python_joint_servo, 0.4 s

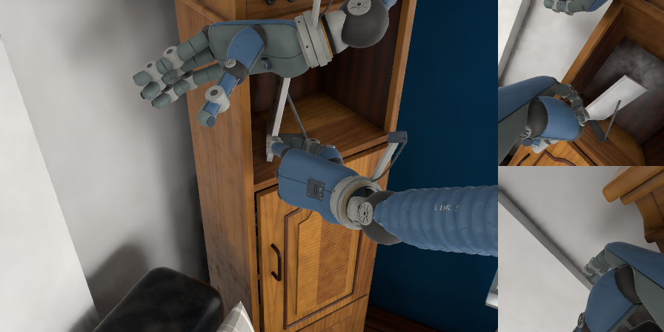R joints 147 24 28 111 44 53 20, 861 -267 320, 85 38 -36, 39 -92 -7, 154, tips 26 -17 196, 37 167 199, 7 168 200, -22 168 194. L joints 106 2 52 88 -100 17 101, 574 -343 80, -49 -76 -42, -84 54 0, 0, tips 56 -123 151, 50 -176 193, 9 -65 103, -18 -60 95. Torso joints 323. Camera 932 431 677, -21 -78 -59, -96 28 -4
right.servo_j([2.559, 0.425, 0.488, 1.942, 0.771, 0.923, 0.356])
right.gripper.move(0.154)
right.move_thumb(0.026, -0.017, 0.196)
right.move_index(0.037, 0.167, 0.199)
right.move_middle(0.007, 0.168, 0.200)
right.move_ring(-0.022, 0.168, 0.194)
left.servo_j([1.852, 0.039, 0.909, 1.533, -1.749, 0.304, 1.764])
left.gripper.move(0.000)
left.move_thumb(0.056, -0.123, 0.151)
left.move_index(0.050, -0.176, 0.193)
left.move_middle(0.009, -0.065, 0.103)
left.move_ring(-0.018, -0.060, 0.095)
torso.move(0.323)

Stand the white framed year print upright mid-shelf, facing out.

right.servo_j([2.559, 0.426, 0.488, 1.942, 0.769, 0.922, 0.357])
left.servo_j([1.864, -0.045, 0.920, 1.459, -1.743, 0.291, 1.820])
left.move_thumb(0.056, -0.124, 0.152)
left.move_middle(0.010, -0.065, 0.103)
left.move_ring(-0.018, -0.060, 0.094)
